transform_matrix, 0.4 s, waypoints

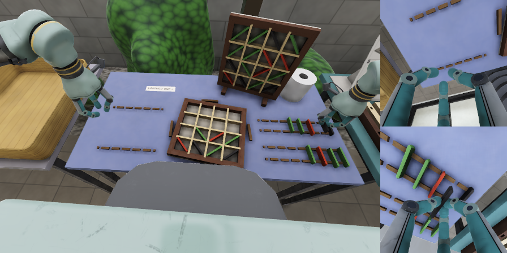R 494 -507 64, 0 0 -100, 6 -100 0, 1, tips 0 -12 146, 4 5 145, -6 5 145. L 414 326 176, 0 0 -100, 21 -98 0, 21, tips 0 18 147, 17 -9 147, -16 -9 147. Base. Camera 95 4 598, 54 4 -84, 7 -100 0
right matrix: 0.998 0.058 -0.001 0.494 0.058 -0.998 0.004 -0.507 -0.001 -0.004 -1.000 0.064; gripper: 0.001; thumb: 0.000 -0.012 0.146; index: 0.004 0.005 0.145; middle: -0.006 0.005 0.145
left matrix: 0.978 0.209 -0.004 0.414 0.209 -0.978 -0.002 0.326 -0.004 0.001 -1.000 0.176; gripper: 0.021; thumb: 0.000 0.018 0.147; index: 0.017 -0.009 0.147; middle: -0.016 -0.009 0.147
base: 0.000 0.000 0.000

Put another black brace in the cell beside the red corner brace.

right matrix: 0.973 0.229 -0.012 0.480 0.229 -0.973 0.016 -0.352 -0.008 -0.018 -1.000 0.069; gripper: 0.028; thumb: 0.000 0.013 0.130; index: -0.023 -0.014 0.118; middle: 0.022 -0.012 0.119
left matrix: 0.978 0.209 -0.003 0.414 0.209 -0.978 -0.003 0.327 -0.004 0.002 -1.000 0.176; index: 0.016 -0.009 0.147
